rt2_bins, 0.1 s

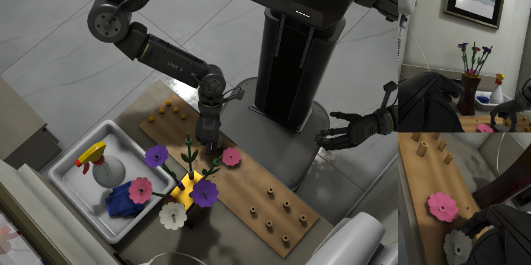R 327 -54 780, 0 0 -100, 92 40 0, 49, tips 14 10 105, 18 71 106, 3 71 105, -8 34 55, -18 33 50. L 196 200 925, 15 -87 -47, -91 6 -40, 81, tips 13 11 103, 17 -89 104, 3 -90 106, -11 -90 102, -24 -88 86. Base. Camera 687 201 1912, -29 -25 -92, -52 85 -6

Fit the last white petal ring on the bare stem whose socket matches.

0 129 128 137 128 128 128 149 128 128 128 128 128 128 128 128 128 128 128 128 128 128 128 128 128 128 128 128 128 0 128 128 128 128 128 128 128 128 128 128 128 128 128 128 128 128 128 128
